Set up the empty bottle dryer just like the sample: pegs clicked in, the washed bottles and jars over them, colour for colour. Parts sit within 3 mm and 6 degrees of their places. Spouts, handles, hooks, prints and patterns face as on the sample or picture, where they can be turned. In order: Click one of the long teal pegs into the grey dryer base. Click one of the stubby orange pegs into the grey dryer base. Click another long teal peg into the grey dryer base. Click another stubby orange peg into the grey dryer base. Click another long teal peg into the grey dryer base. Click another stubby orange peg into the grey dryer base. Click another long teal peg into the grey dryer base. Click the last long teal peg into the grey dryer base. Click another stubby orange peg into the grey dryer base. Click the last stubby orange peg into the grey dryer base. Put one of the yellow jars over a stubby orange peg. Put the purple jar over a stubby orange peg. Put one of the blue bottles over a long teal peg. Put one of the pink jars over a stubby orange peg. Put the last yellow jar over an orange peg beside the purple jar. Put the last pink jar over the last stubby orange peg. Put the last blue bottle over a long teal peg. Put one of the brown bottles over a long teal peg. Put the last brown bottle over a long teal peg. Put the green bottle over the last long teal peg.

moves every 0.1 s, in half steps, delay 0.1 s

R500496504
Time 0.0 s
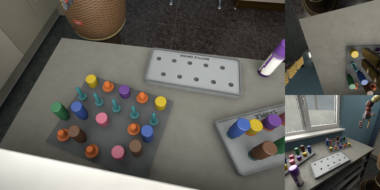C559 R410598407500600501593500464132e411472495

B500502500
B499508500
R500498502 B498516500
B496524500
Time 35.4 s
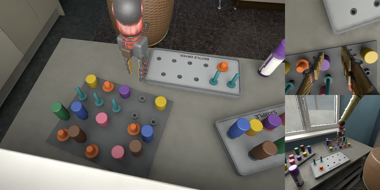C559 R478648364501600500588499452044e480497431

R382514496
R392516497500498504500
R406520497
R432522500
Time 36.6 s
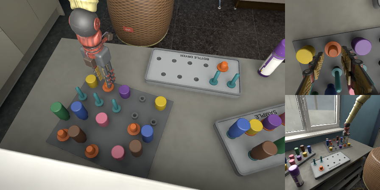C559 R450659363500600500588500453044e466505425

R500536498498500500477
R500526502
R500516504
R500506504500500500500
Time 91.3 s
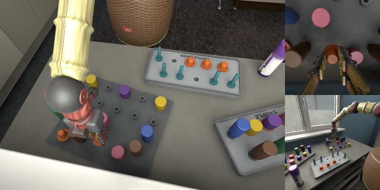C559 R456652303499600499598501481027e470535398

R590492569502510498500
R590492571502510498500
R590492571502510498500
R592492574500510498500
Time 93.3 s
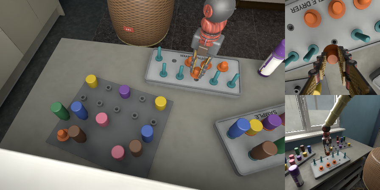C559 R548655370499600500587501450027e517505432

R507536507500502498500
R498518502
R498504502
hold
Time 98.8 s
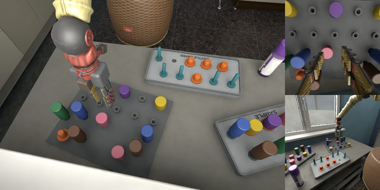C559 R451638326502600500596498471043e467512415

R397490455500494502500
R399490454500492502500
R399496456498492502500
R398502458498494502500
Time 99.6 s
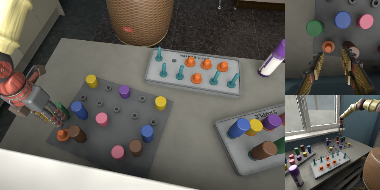C559 R414641309501600500598499479043e448534403

R486512496
hold
hold
hold
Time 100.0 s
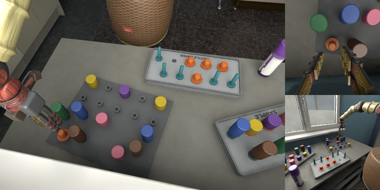C559 R412643308501600499598499479043e447536402

R500524504502498500500
R498552502502498502500
R500578502
R500578502
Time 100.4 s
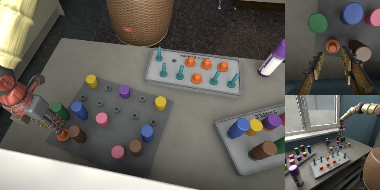C559 R412652308500600500598500480043e447542400

R499570506
R499556506500500500477
R500536504
R500524504
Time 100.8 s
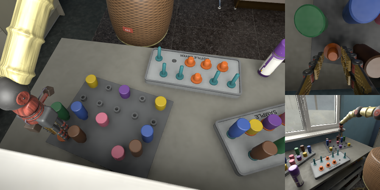C559 R412665308500600501598500480043e446550398

R500510502
hold
hold
hold
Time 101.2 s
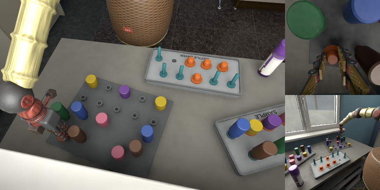C559 R412667308500600500598500480028e446551398

R500470504
R500440504
R498406504498500500504
R503394508
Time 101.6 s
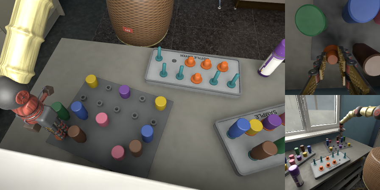C559 R412657308500600500598500480027e447544400

R518394518
R540408535502502500500
R564436556
R580460568502504500500
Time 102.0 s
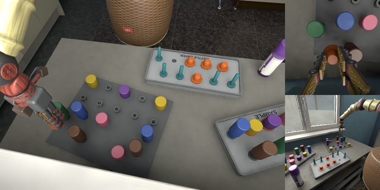C559 R419639314499600499598501479027e452526407

R588484575
R588494575500504498500
R588500575
R588500575502504498500
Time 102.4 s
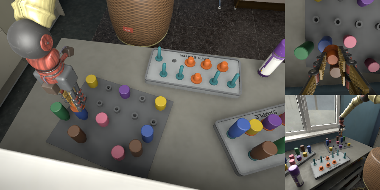C559 R437638329499600499597501477027e462511416

R590500575502504498500
R590500575502504498500
R589500577
R587498577500504498500
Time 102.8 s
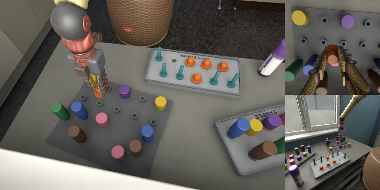C559 R456638343499600500597501474027e471502425

R589500577500504498500
R588500575502504498500
R588500575502504498500
R588502575
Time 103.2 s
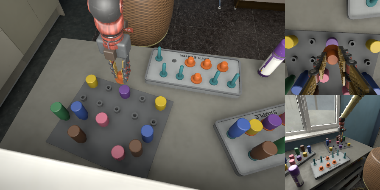C559 R475639358499600500596501472027e480495434

R590500575500504498500
R590500575
R588500575500504498500
R588500575
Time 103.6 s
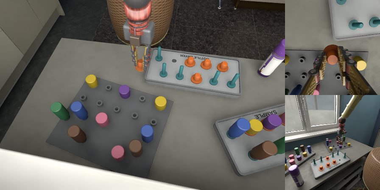C559 R493639373499600499595501469027e488491443

R588500575502504498500
R590500575502504498500
R590508575500504498500
R588514573
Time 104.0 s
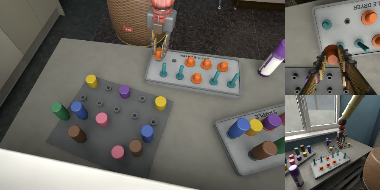C559 R512641388499600500594501467027e496488451

R582528568500502496500
R573542561502504496500
R546564540
R518574514
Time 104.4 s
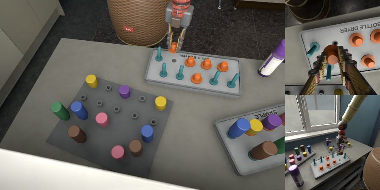C559 R526649399499600500594501465027e504491451

R500568502
R496546498
R498522504
hold
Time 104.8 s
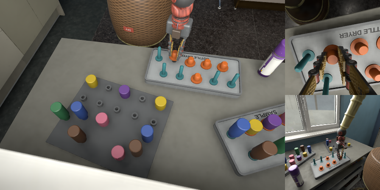C559 R526660399500600501594500465027e507497444

hold
hold
hold
hold
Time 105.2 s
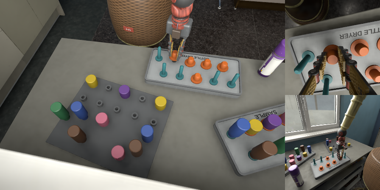C559 R526660400500600500594500465027e507497444

R498498500
R498498500
hold
R498496502
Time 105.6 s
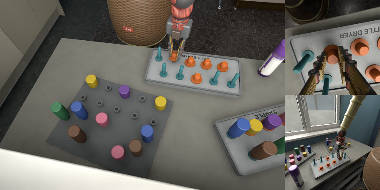C559 R526661399500600500594500465027e507498443

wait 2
R500500500
R502502500
R502504500
R500504502
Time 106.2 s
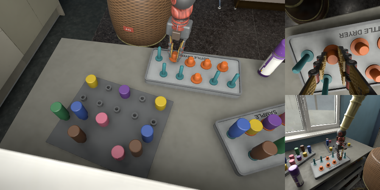C559 R526661399500600500594500465027e508498443

R500502502
R498502502
R500504502
R498506504
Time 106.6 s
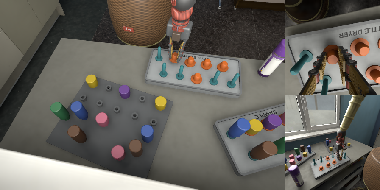C559 R526663399500600500594500465027e508499442

R500512504
R498520504
R497524506
R497522506
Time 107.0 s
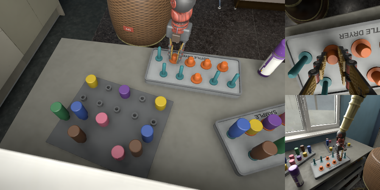C559 R527665399500600500594500465027e509501440

R497522506
R495526507502500502500
R495530507
R495532507
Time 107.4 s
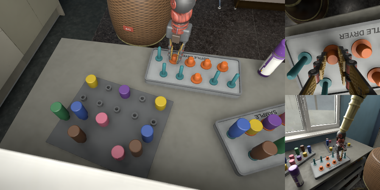C559 R527665399500600501594501465027e509501439

R495532509
R495524509
R495514505500500500500
R498504504
R498502502498500500500
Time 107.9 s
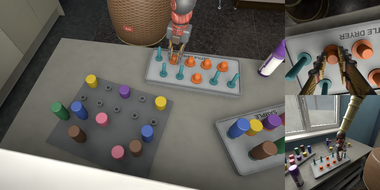C559 R527666399500600501594501465027e509502439

hold
hold
R498498502498500500513
R498496502
hold
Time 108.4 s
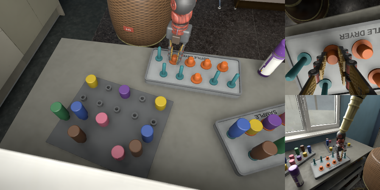C559 R527666399500600501594500465027e509501440

R498492502
R498476504
R500454504
R500426502
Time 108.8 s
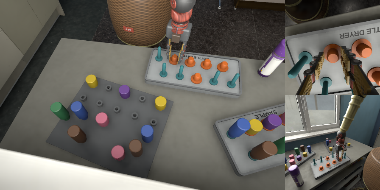C559 R526662399500600500594500465040e508498443

R497410494
R486414464
R478434435502500500521
R471458410
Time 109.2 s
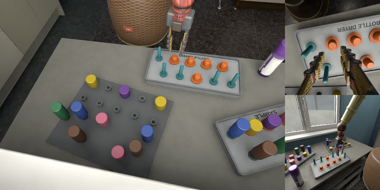C559 R524646392500600499594500465040e502491449

R470478402
R468494401
R468500401
R467506403
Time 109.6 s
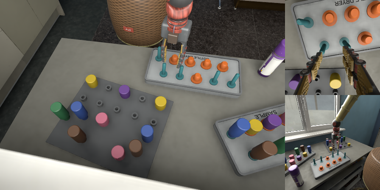C559 R518644371500600501594500465059e500495438

R467512403
R467526407
R471534410
R473536420
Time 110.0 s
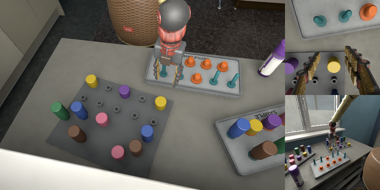C559 R511650352500600501594500465061e498505424

R478532433
R483526456
R491522475
R497510490
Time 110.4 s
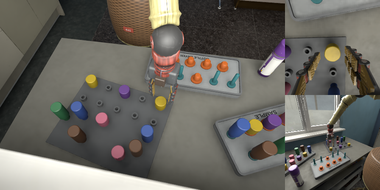C559 R508656341500600501594500465061e496513416

hold
hold
hold
hold
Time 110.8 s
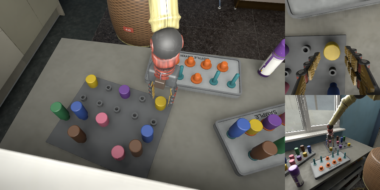C559 R508657340500600500594500465061e496513416

hold
hold
R499496506
hold
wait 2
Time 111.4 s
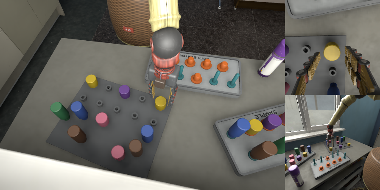C559 R508657340500600500594500465061e496513416

R496514502
R494532501
R496542502
R498534500498500500484
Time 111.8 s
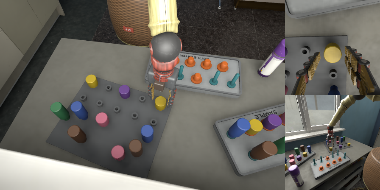C559 R507662340500600501594500465061e496517413

R500524504
R499514506
R500506504500500500500
R498500502
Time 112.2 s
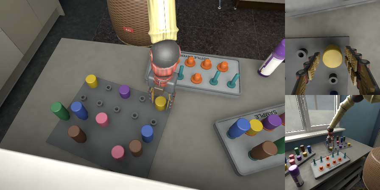C559 R507667340500600500594500465059e497519412

hold
hold
hold
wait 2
R500468504
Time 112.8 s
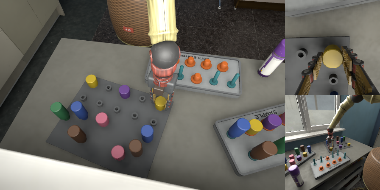C559 R507667340500600500594500465046e497520412

R503442506
R526422519
R552426538
R578438552
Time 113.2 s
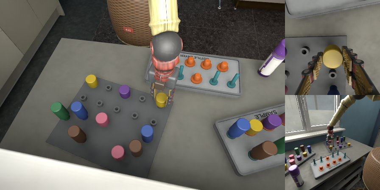C559 R511656342500600500594500465046e499510419

R591456561
R595466566
R595466564
R595466564
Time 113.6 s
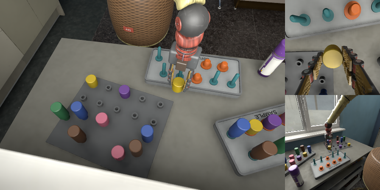C559 R529647354499600500594501465046e507503428

R595468566
R595468566
R597472564
R599482564
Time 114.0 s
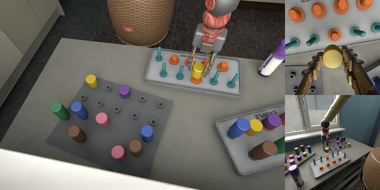C559 R549641366499600499594501465046e516499437

R599494566
R599506566
R595518564
R582532556
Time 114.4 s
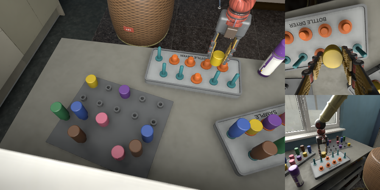C559 R570641379499600500594501465046e526500442

R563542544500502498500
R535542524
R511538509
R498522502
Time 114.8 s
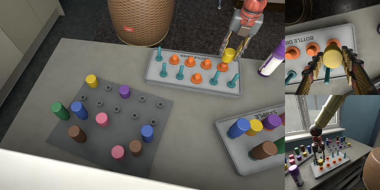C559 R581650386499600500593501464046e533505442

hold
hold
hold
hold
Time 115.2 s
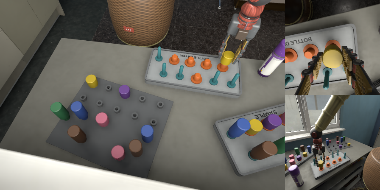C559 R581652386499600500593500464046e533505441

hold
hold
R500514502
R500532502
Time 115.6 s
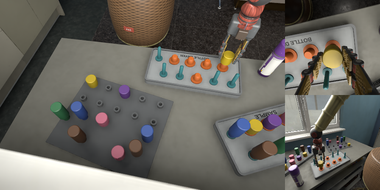C559 R581653386500600500593500464046e533506441

R500540502
R502532500
R500522502
R498514504500500498512
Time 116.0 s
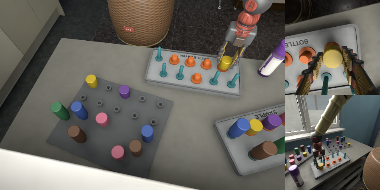C559 R581661386499600500593501464046e536511438

hold
R498500504500500500500
hold
hold
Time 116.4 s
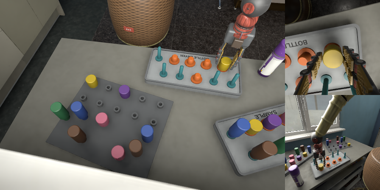C559 R581662386500600500593500464058e536511438

hold
hold
hold
R498470504
R494442501
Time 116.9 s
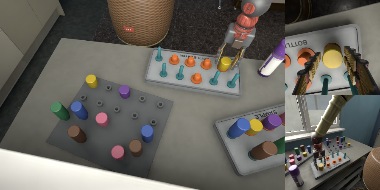C559 R581661386499600500593501464058e536511438

R472420495
R443422487500500500503
R412442477
R395466469
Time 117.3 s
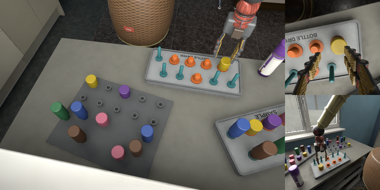C559 R571646383500600500593500464058e526501442

R385486468
R387492468
R387496470
R385496468498498502500
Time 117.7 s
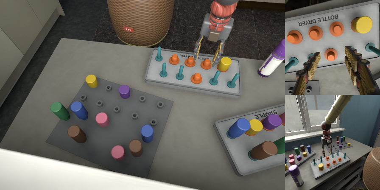C559 R548645377501600501593500464061e514497440

R383498470
R383498470
R385498468
R385498468
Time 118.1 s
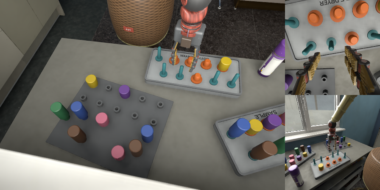C559 R525645370501600500594499465061e503496437

R385504468
R385512470
R385518470
R387520468
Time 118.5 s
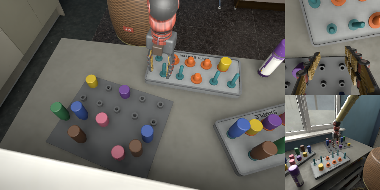C559 R501647364501600500594499465061e492498433

R387518468
R387520470
R395520471
R408522475500498504500
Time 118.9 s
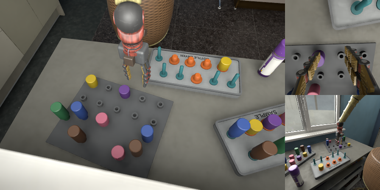C559 R479652358501600500594499465061e481502427

R436522482
R461522489
R482514498
hold
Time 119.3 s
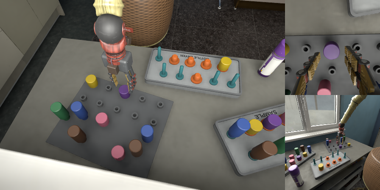C559 R469656355500600501594500466061e477506423

hold
hold
R500516504
R499534506
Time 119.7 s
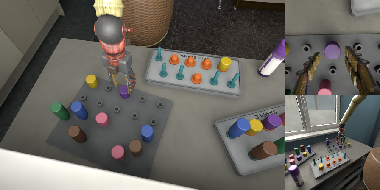C559 R469657355499600500594501466061e477507423

R499544506
R500536502498500500484
R500526502
R500516504
